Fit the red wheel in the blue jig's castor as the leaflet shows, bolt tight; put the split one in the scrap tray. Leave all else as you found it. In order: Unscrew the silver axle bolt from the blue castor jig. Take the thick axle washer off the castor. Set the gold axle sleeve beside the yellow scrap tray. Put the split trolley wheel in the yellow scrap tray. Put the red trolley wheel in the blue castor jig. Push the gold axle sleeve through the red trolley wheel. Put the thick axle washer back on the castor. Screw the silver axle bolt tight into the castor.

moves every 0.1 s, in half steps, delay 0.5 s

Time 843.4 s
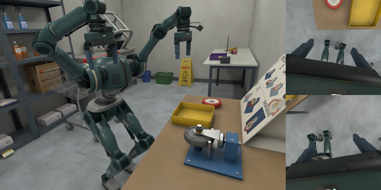C521 R456531425501600499435500424110e390506447 L550538488500600499435499424110e526504556

hold
R500496500 L500496500
R500484500e500484500 L500484500e500484500
R500468500e500468500 L500470500e500468500
R500454500e500456500 L500456500e500456500
R500446500e504452502 L500446500e498456497
R500448500e504452502 L500446500e499456496
R500454500e501454502 L500454500e499456498
R500460500e499458498 L500460500e500458500
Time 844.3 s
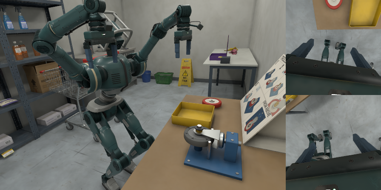C521 R456529425501600500435500424110e390505447 L550535488500600499435499424110e526504555

R500458500e500458500 L500458500e500458500
R500460500e500458500 L500458500e500458500
R500458500e500458500 L500458500e500458500
R500460500e500458500 L500460500e500458500
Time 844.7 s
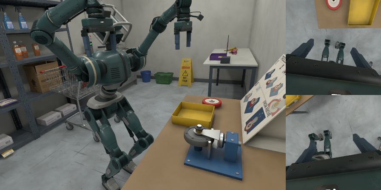C521 R456519425501600499435500424110e391495447 L550526488500600499435499424110e526494555

R500462500e499460498 L500462500e501458502
R500468500e495462497 L500468500e504456505
R500482500e495476497 L500482500e504470505
hold
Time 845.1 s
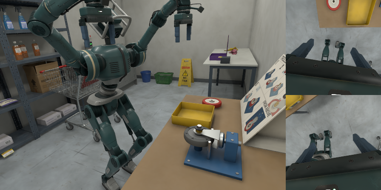C521 R456509425501600499435500424110e390486447 L550516488500600499435499424110e526485555

hold
hold
hold
hold
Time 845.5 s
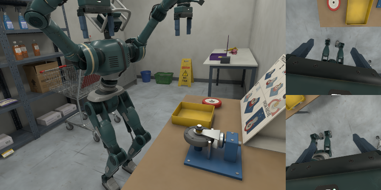C521 R456502425501600499435500424110e390478447 L550508488500600499435499424110e526477555

B501499500
B503496502
B507492503
B510488505
B513484506
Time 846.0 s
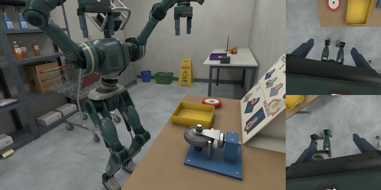C521 R456502425501600499435500424110e390477446 L550508488500600499435499424110e526475556

B516481507
B519478509
B522475510
B524472511
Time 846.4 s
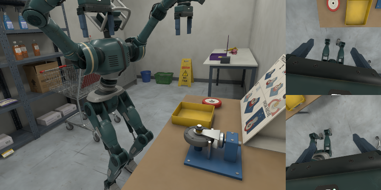C521 R456502422501600499435500424110e390477444 L550508486500600499435499424110e526475554

B526469512
B528467513
B530465514
B532463515
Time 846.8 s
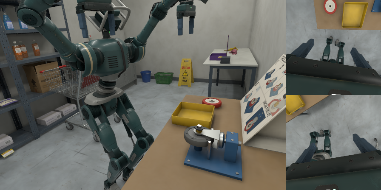C521 R459502412501600499437500422110e392477434 L551508478500600499437499422110e526475546

B533462515
B534462515
B534461515
B534460516
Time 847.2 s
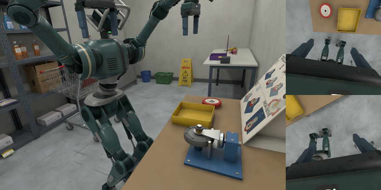C521 R464502396501600499440500420110e396477416 L554508465500600499440499420110e526475533

B534460516
B534460516
B533462515
B533463515
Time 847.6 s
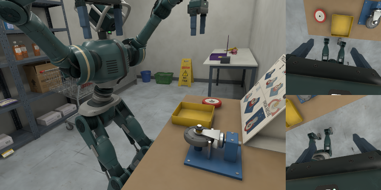C521 R471502376501600499444500417110e403477393 L558508448500600499443499418110e527475516

B531464514
B529466514
B528468513
B526470512
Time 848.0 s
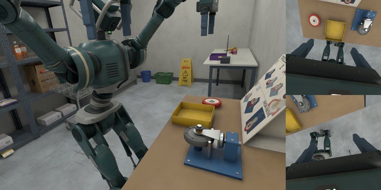C521 R479502355501600500448500415110e410477370 L563508432500600499447499415110e529475498

B523473510
B520476509
B518479508
B515482507
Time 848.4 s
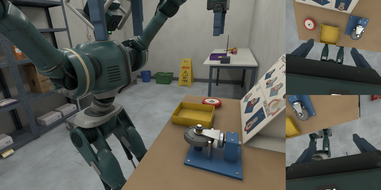C521 R487502340501600500451500413110e418477349 L567508420500600499450499413110e531475482

B512486506
B508490504
B505494503
hold
